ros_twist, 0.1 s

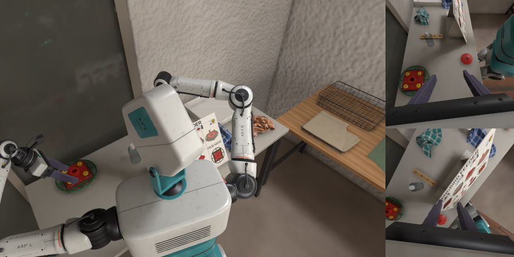R 446 -82 337, 0 0 -100, -69 -72 0, 46. L 361 352 302, 12 -48 -87, -90 -42 11, 85. Base. Camera -359 70 1120, 69 -23 -69, -32 -95 0

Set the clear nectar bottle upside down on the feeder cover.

right_twist: {linear: {x: 0.040, y: 0.069, z: 0.009}, angular: {x: -0.02, y: 0.04, z: -0.66}}
right_gripper: {position: 0.046}
left_twist: {linear: {x: 0.007, y: -0.144, z: 0.108}, angular: {x: -0.47, y: -0.10, z: -0.20}}
left_gripper: {position: 0.085}
cmd_vel: {linear: {x: 0.000, y: 0.000}, angular: {z: 0.00}}
